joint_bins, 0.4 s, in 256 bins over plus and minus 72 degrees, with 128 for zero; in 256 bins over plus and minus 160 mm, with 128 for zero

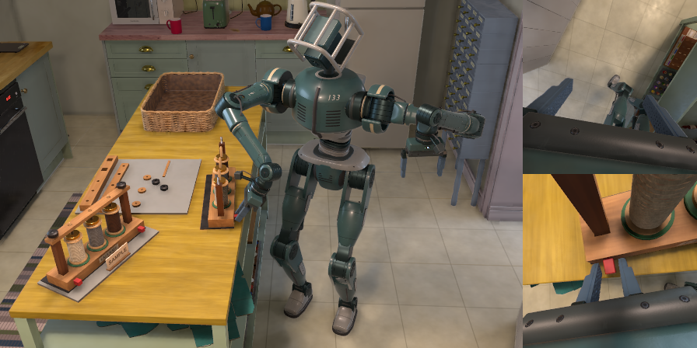R joints 101 7 -125 81 -98 81 135, 539 -119 33, 27 -48 -83, -87 -49 0, 28. L joints 114 97 -87 120 -79 115 -126, 289 441 219, 0 1 -100, 48 -87 -1, 110. Torso joints 410. Base. Camera 1911 735 1179, -75 -41 -52, -47 88 -3

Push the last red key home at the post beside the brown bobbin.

132 127 131 131 130 132 129 64 128 128 128 128 128 128 128 255 128 128 128 128
